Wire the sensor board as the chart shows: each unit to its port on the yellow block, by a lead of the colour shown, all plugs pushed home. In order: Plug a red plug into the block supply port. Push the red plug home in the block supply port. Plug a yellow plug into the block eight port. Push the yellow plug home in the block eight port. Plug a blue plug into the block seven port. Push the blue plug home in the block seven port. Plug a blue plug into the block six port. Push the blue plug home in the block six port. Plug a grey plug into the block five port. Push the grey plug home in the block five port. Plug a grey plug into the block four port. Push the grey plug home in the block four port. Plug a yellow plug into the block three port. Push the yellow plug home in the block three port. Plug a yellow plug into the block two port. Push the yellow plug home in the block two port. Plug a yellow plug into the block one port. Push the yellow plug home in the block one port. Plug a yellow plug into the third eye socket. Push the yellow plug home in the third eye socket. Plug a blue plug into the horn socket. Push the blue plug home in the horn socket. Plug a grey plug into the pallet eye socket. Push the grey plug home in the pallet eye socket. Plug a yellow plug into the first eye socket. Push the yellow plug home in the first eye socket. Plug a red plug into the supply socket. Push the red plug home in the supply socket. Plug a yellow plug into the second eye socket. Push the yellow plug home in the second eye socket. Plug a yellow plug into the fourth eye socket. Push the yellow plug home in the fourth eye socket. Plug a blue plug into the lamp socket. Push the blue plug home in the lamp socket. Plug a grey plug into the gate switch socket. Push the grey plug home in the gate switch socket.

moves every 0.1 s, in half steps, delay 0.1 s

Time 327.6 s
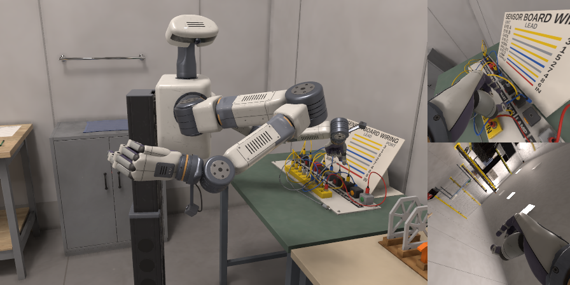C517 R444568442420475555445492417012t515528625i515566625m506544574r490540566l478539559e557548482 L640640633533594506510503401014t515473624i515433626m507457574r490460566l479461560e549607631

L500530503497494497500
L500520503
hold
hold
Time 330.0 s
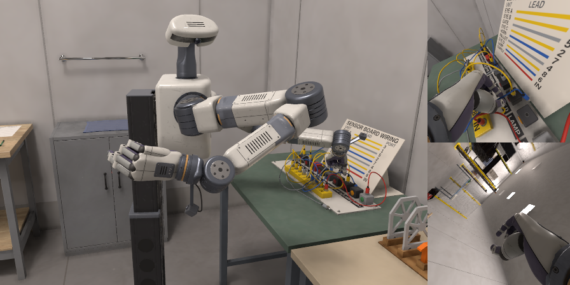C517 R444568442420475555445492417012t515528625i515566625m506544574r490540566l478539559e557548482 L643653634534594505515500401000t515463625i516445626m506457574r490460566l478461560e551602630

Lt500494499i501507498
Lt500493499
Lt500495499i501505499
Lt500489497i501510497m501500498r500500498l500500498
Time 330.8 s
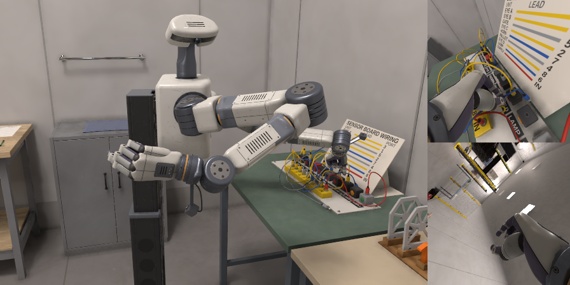C517 R444568442420475555445492417012t515528625i515566625m506544574r490540566l478539559e557548482 L643653634534594505515500401000t516460625i518448626m506457571r490460563l479461557e551602630

Lm500500497r500500497l500500498
Lm500500497r500500497l500500498
Lm500500497l500500498
L503492497m500500497r500499497l500499498
L504484496m500500497l500499498
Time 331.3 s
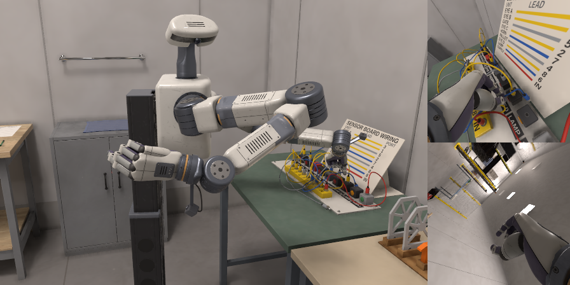C517 R444568442420475555445492417012t515528625i515566625m506544574r490540566l478539559e557548482 L643653634534594505515500401000t517460625i520448626m506457567r490460559l479460554e551602630

L507478493m500499498r500499498l500499498e510480502
L507474493m500499498r500499499e511474506
L507466493e513472504
L507462490m500499499r499499499e511474500
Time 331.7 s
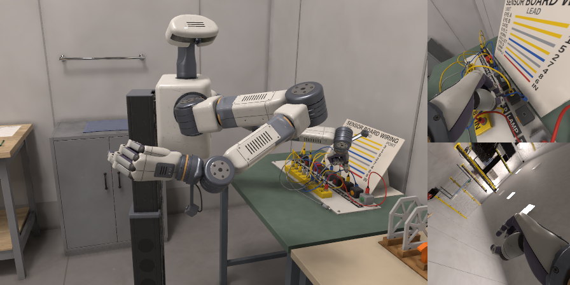C517 R444568442420475555445492417012t515528625i515566625m506544574r490540566l478539559e557548482 L645648632534594505515500401000t517460625i520448626m506456563r490459557l478459551e553597630

L507458490r499499499e511474500
L507456490r500499499e511472500
L507454490r500499499
L507454490
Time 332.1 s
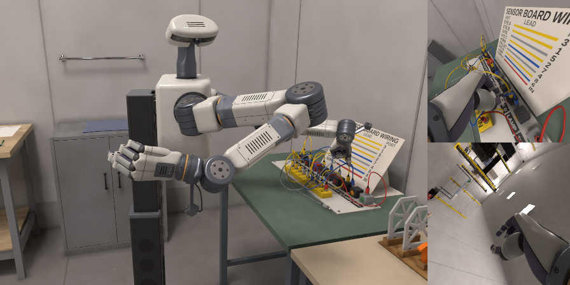C517 R444568442420475555445492417012t515528625i515566625m506544574r490540566l478539559e557548482 L646640630534594505515500401000t517460625i520448626m506455563r490458556l478459551e555593631

L504458490e510470502
L504462493
L504466496
L501472496
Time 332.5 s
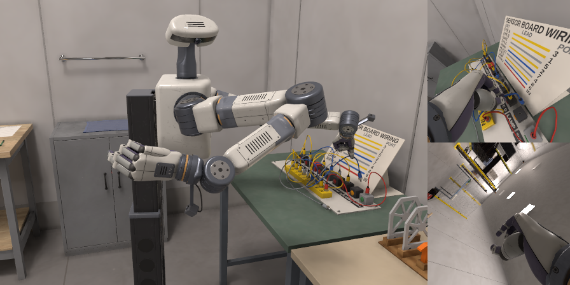C517 R444568442420475555445492417012t515528625i515566625m506544574r490540566l478539559e557548482 L647631628534594505515500401000t517460625i520448626m506455563r490457556l478459551e557587630

L501482496
hold
hold
hold
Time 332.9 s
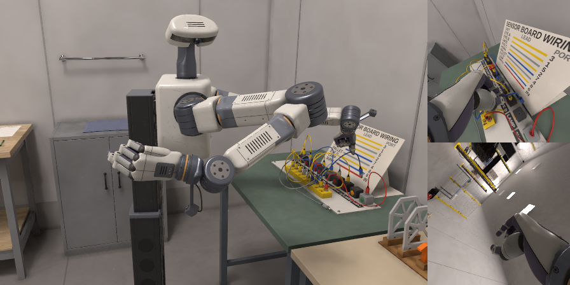C517 R444568442420475555445492417012t515528625i515566625m506544574r490540566l478539559e557548482 L647627628534594505515500401000t517460625i520448626m506455563r490457556l478459551e557585630

hold
hold
hold
hold
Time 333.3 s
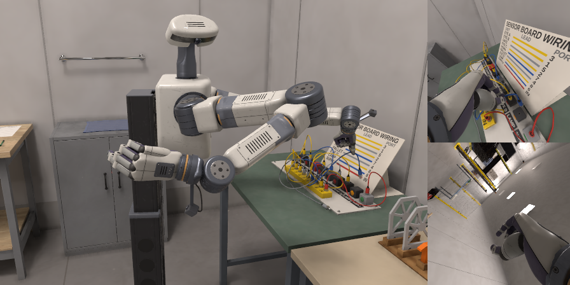C517 R444568442420475555445492417012t515528625i515566625m506544574r490540566l478539559e557548482 L647627628534594505515500401000t517460625i520448626m506455563r490457556l478459551e557585630

hold
hold
hold
hold
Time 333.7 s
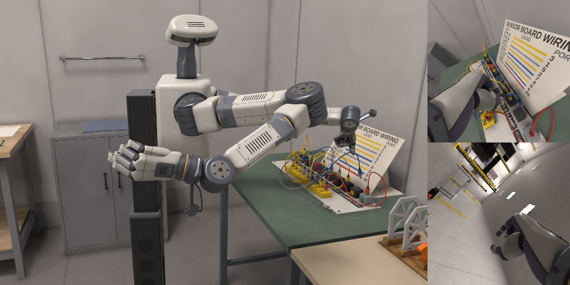C517 R444568442420475555445492417012t515528625i515566625m506544574r490540566l478539559e557548482 L647627628534594505515500401000t517460625i520448626m506455563r490457556l478459551e557585630

hold
hold
hold
hold
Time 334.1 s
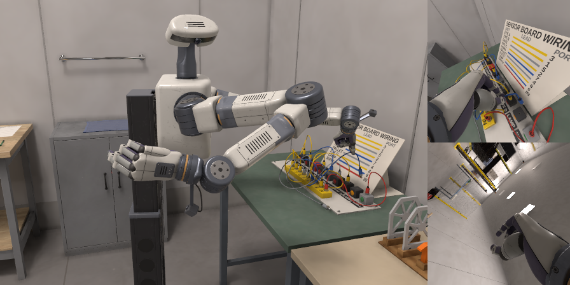C517 R444568442420475555445492417012t515528625i515566625m506544574r490540566l478539559e557548482 L647627628534594505515500401000t517460625i520448626m506455563r490457556l478459551e557585630

hold
hold
hold
hold
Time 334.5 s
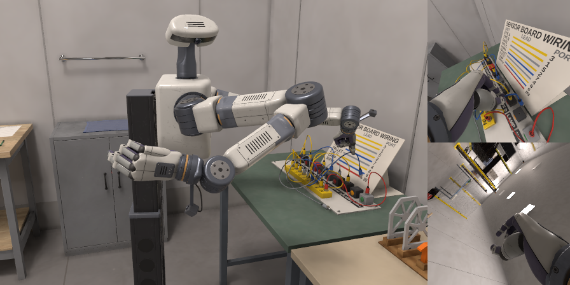C517 R444568442420475555445492417012t515528625i515566625m506544574r490540566l478539559e557548482 L647627628534594505515500401000t517460625i520448626m506455563r490457556l478459551e557585630

hold
hold
hold
hold
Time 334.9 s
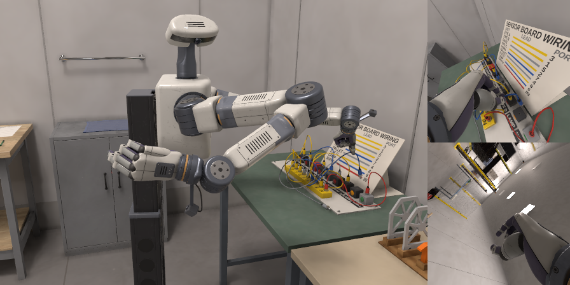C517 R444568442420475555445492417012t515528625i515566625m506544574r490540566l478539559e557548482 L647627628534594505515500401000t517460625i520448626m506455563r490457556l478459551e557585630

hold
hold
hold
hold
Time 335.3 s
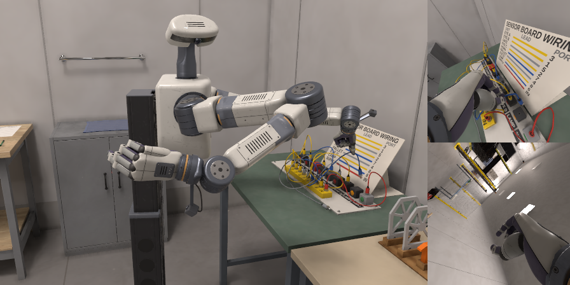C517 R444568442420475555445492417012t515528625i515566625m506544574r490540566l478539559e557548482 L647627628534594505515500401000t517460625i520448626m506455563r490457556l478459551e557585630

hold
hold
hold
hold
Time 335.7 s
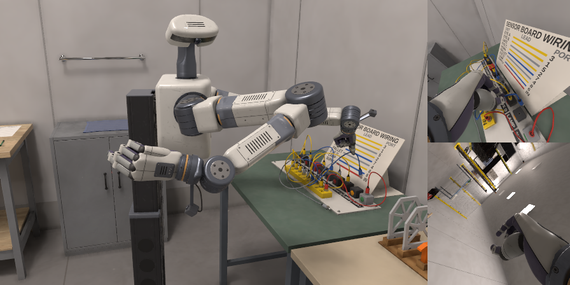C517 R444568442420475555445492417012t515528625i515566625m506544574r490540566l478539559e557548482 L647627628534594505515500401000t517460625i520448626m506455563r490457556l478459551e557585630

hold
hold
hold
hold
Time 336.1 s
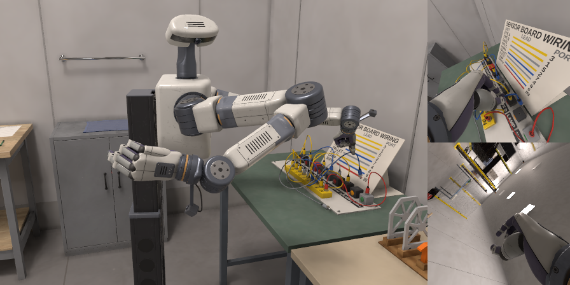C517 R444568442420475555445492417012t515528625i515566625m506544574r490540566l478539559e557548482 L647627628534594505515500401000t517460625i520448626m506455563r490457556l478459551e557585630

hold
L487498493
L475496486
L463494480
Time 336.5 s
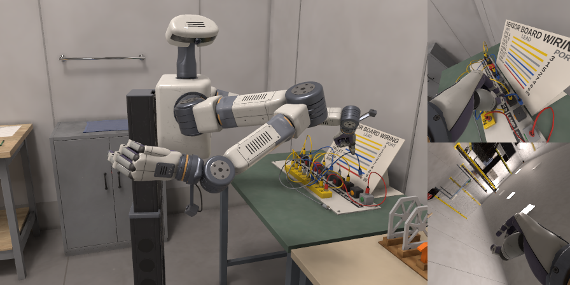C517 R444568442420475555445492417012t515528625i515566625m506544574r490540566l478539559e557548482 L647627627534594505515500401000t517460625i520448626m506455563r490457556l478459551e557586631

L458492474500502500500
L454492470500512500500
L449494466499524501500
L449496466499534501500
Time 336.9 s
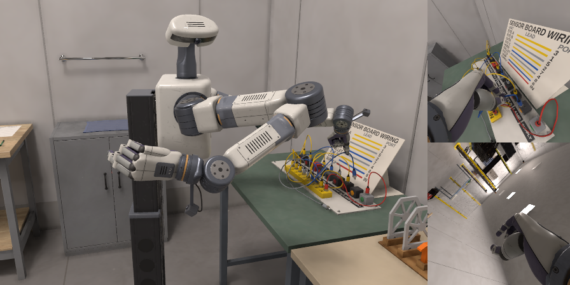C517 R444568442420475555445492417012t515528625i515566625m506544574r490540566l478539559e557548482 L638625621535594504511500401000t517460625i520448626m506455563r490457556l478459551e555593638

L451498464500538500500
L455500460500538500500e483520542
L459502456500540500500e484518535
L462504456499540501500e483520528
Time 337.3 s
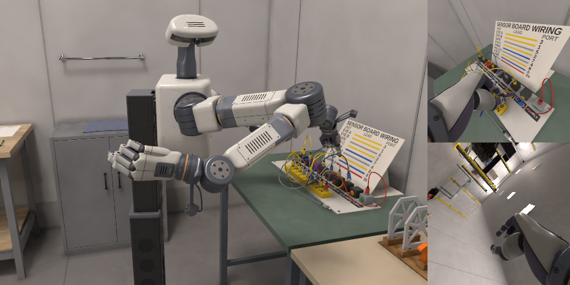C517 R444568442420475555445492417012t515528625i515566625m506544574r490540566l478539559e557548482 L627625613535594495485500401000t518460625i520448626m506455563r490457556l478459551e550600648

L464506452499540501500e484518524
L468508450499540499500e487514518
L471510450499538499500e489512517
L471512450499538499500
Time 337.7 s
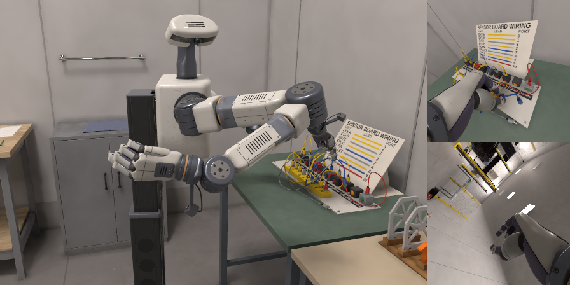C517 R444568442420475555445492417012t515528625i515566625m506544574r490540566l478539559e557548482 L620626603532593484457500410000t518460625i520448626m506455563r490457556l478459551e547604653

L472512449499540501500
L474512447499540501500
L475512449499538499500
L474516447499540499500
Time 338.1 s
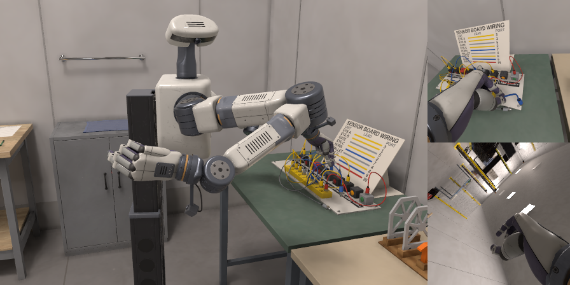C517 R444568442420475555445492417012t515528625i515566625m506544574r490540566l478539559e557548482 L613628591526593475433499426000t518460625i520448626m506455563r490457556l478459551e545606655

L475518449499540499500
L476520450499540499500e493504510
L476526453499540499500e493504510
L478534457499538499500e491508511
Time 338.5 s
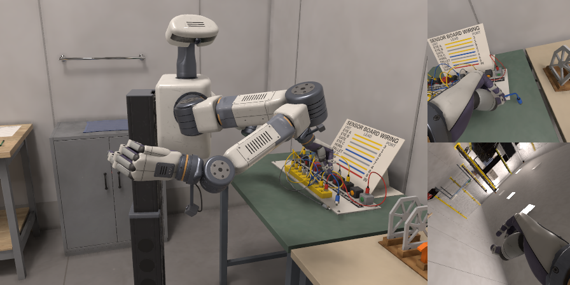C517 R444568442420475555445492417012t515528625i515566625m506544574r490540566l478539559e557548482 L608632580519593468414500449000t518460625i520448626m506455563r490457556l478459551e543608656

L481542463500536500500
L486546469499526501500
L489546474497514500500
L490542482
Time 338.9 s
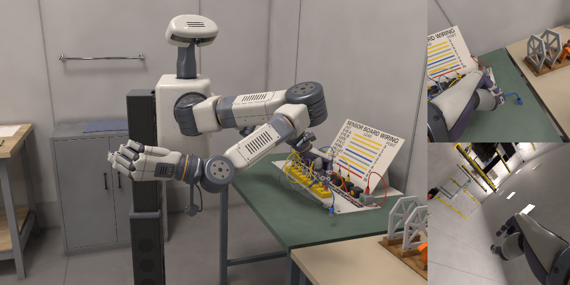C517 R444568442420475555445492417012t515528625i515566625m506544574r490540566l478539559e557548482 L603641572510593465404500471000t518460625i520448626m506455563r490457556l478459551e542611658

L493536490
L494528506500500500500
L493522521
L493520535
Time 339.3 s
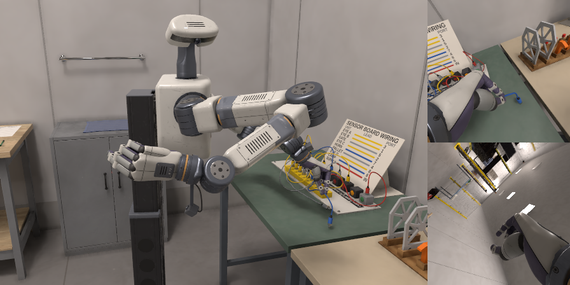C517 R444568442420475555445492417012t515528625i515566625m506544574r490540566l478539559e557548482 L602648570510593464404500474000t518460625i520448626m506455563r490457556l478459551e539614657

L491524540
L490530541e480502537
L491530540
L493532538
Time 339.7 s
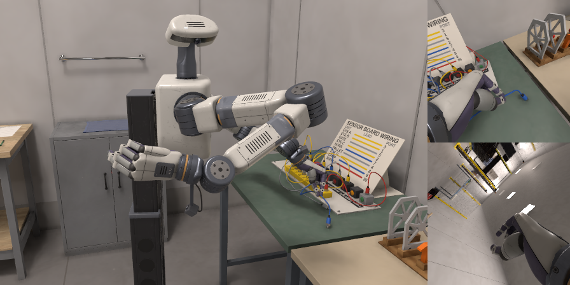C517 R444568442420475555445492417012t515528625i515566625m506544574r490540566l478539559e557548482 L599654579510593464404500474000t518460625i520448626m506455563r490457556l478459551e534616666

L494536534
L494538531
L493542530
L494542525
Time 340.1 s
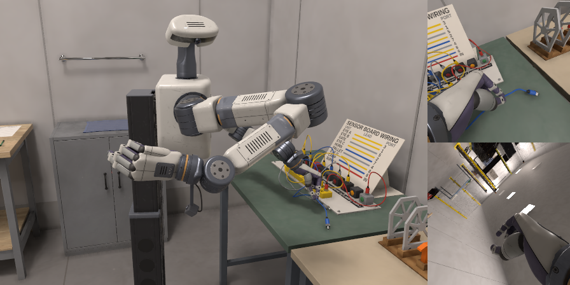C517 R444568442420475555445492417012t515528625i515566625m506544574r490540566l478539559e557548482 L598661585510593464404500474000t518460625i520448626m506455563r490457556l478459551e530617670

L497544523
L497544520e486506508
L496542516e489504506
L498534513
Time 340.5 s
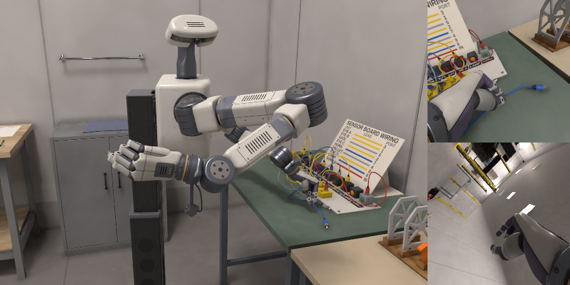C517 R444568442420475555445492417012t515528625i515566625m506544574r490540566l478539559e557548482 L597670590510593464404500474000t518460625i520448626m506455563r490457556l478459551e525619673

L500526508
L500514506
L499504501
hold
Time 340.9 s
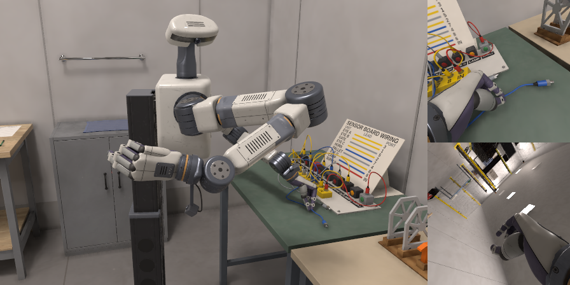C517 R444568442420475555445492417012t515528625i515566625m506544574r490540566l478539559e557548482 L597676592510593464404500474000t518460625i520448626m506455563r490457556l478459551e524620673

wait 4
Lt499487495i500513495m500500501r500500501
Lt498497497i498503498m500501505r500500503l500501501
Lt497508499i497491500m500499507r500502508l501502506
Lt497511500i497486500m500501509r500501506l500502505
Lt499511500i497486499m500501507r500501503l500501503
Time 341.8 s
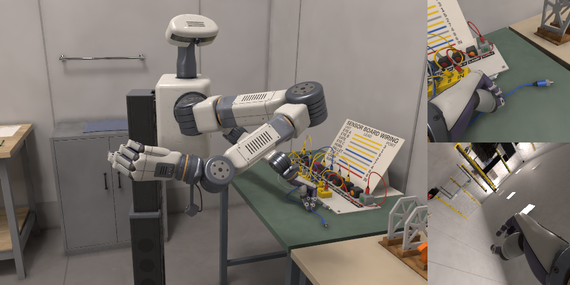C517 R444568442420475555445492417012t515528625i515566625m506544574r490540566l478539559e557548482 L597676592510593464404500474000t516462624i518446626m506455567r490458559l478460553e524620673

Lt500506500i498492499m500500502r500500502l500500502
Li499498500m500500502r500500502
Lr500500502
Lm500501501r500500502l501500502
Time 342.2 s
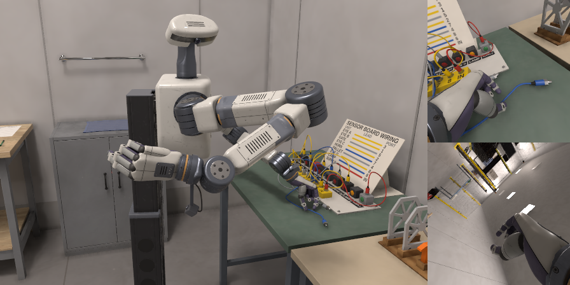C517 R444568442420475555445492417012t515528625i515566625m506544574r490540566l478539559e557548482 L597676592510593464404500474012t515472624i515434625m506456574r490459564l478461558e524620673

L500498500
L500490497r500501501
L503480494
L504472487496506499500
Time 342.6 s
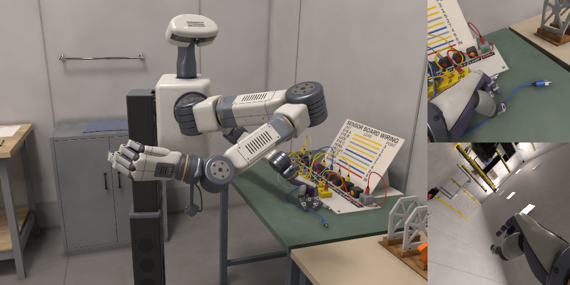C517 R444568442420475555445492417012t515528625i515566625m506544574r490540566l478539559e557548482 L597674591510593464404500474012t515472624i515434625m506457574r490460566l479461559e524620673

L506466480487512498500
L509468469482518498500
L512476455479522498500
L515490446477524497500e517492489
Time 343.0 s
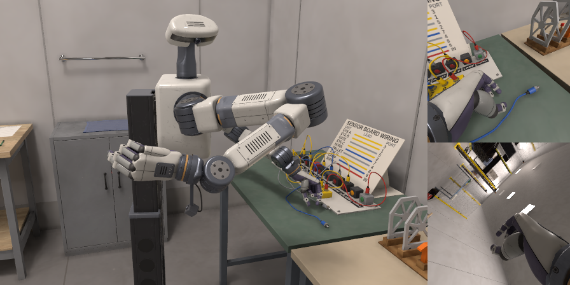C517 R444568442420475555445492417012t515528625i515566625m506544574r490540566l478539559e557548482 L598668586507589454401499483012t515472624i515434625m506457574r490460566l479461559e525618674

L516502445477522497500e520496483
L515508449480520497500
L510508459484516498500
L506504475490510498500
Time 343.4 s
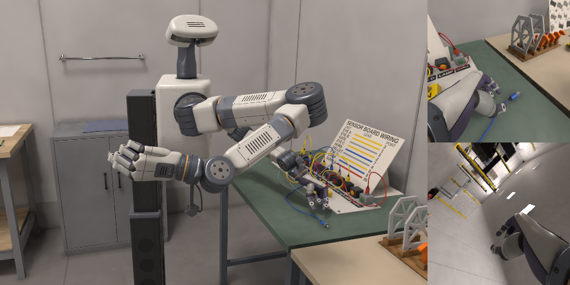C517 R444568442420475555445492417012t515528625i515566625m506544574r490540566l478539559e557548482 L601668574500581441400499499012t515472624i515434625m506457574r490460566l479461559e529617671

L503502489
hold
hold
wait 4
L500510489500488500500
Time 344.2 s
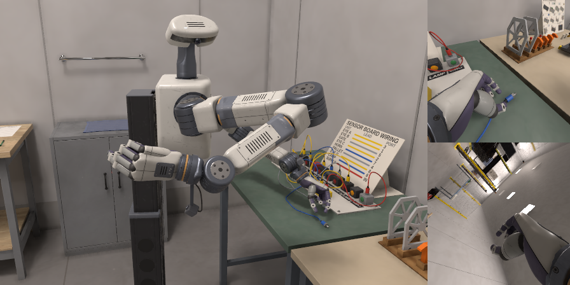C517 R444568442420475555445492417012t515528625i515566625m506544574r490540566l478539559e557548482 L602668572499579439400500502012t515472624i515434625m506457574r490460566l479461559e530617669

L502520479500474500500
L500524472500468500500
L502522473500468500500
L502524479500470500500
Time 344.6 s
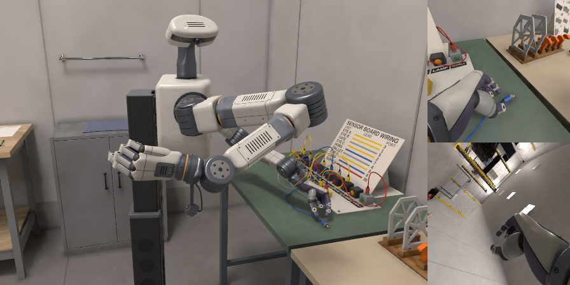C517 R444568442420475555445492417012t515528625i515566625m506544574r490540566l478539559e557548482 L602672568507579439401500488012t515472624i515434625m506457574r490460566l479461559e526625662

L502526484500476500500
L500524492
L500518497501496499500
L500510500
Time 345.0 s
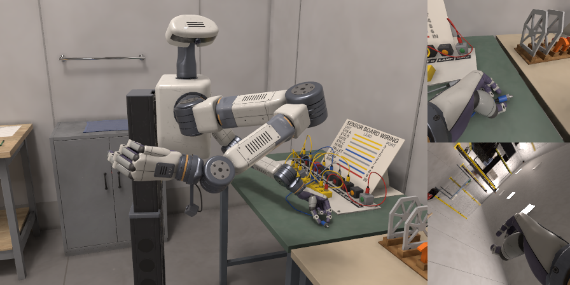C517 R444568442420475555445492417012t515528625i515566625m506544574r490540566l478539559e557548482 L603677565517579441404499472012t515472624i515434625m506457574r490460566l479461559e521632653

hold
L500504500500500500500
Lt499499500
Lt499495500i500505500
hold
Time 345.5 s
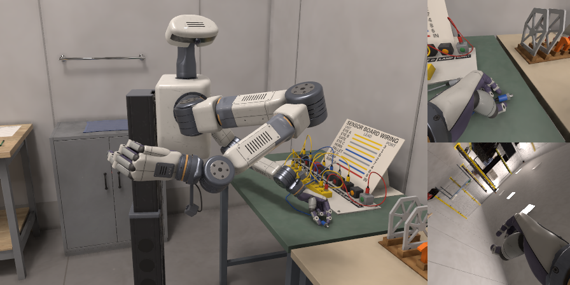C517 R444568442420475555445492417012t515528625i515566625m506544574r490540566l478539559e557548482 L603677565518579441404500471011t516472624i515435625m506457574r490460566l479461559e521633653

Lt499495500i500506500
Lt499495500i500506500
Lt499495500i501506500
Lt500497499i501504499
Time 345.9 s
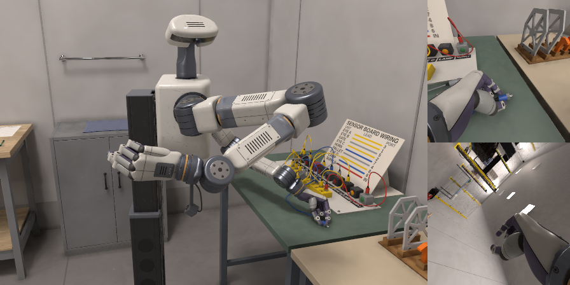C517 R444568442420475555445492417012t515528625i515566625m506544574r490540566l478539559e557548482 L603677565518579441404500471004t516468625i515440626m506457574r490460566l479461559e521633653

Lt500490496i502510496m500500498r500500498l500500499
L500506500t501484494i503516493m500500497r500500497l500500497
Lt501482493i503517493m500500497r500500497
Lt500482494m500500497r500500497l501499497
